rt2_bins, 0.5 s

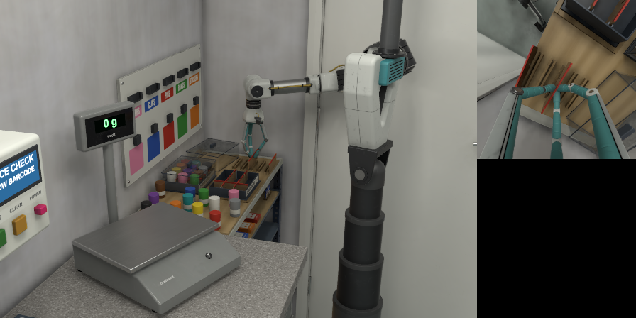R 613 -304 59, 0 0 -100, 96 29 0, 2, tips 0 -9 200, 5 4 200, -6 4 199. Base. Camera -602 1605 878, 52 -78 -35, -83 -56 0

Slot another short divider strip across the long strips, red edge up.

0 119 155 154 128 129 170 232 128 136 125 119 122 123 137 122 123 128 128 128
